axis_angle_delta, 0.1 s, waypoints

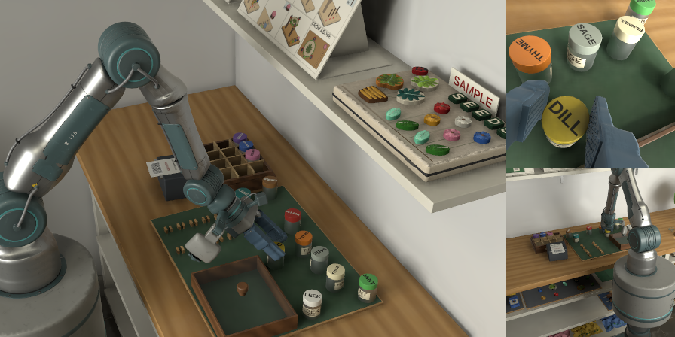R 403 -438 66, 21 -68 -71, -96 -29 -1, 41. Base. Camera -811 -1006 1201, 74 39 -56, 47 -88 1

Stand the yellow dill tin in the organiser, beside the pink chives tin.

position: 0.0 0.0 3.0; rotation: -0.73 -0.68 -0.12 0.1; gripper: 3.7
base: 0.0 0.0 0.0
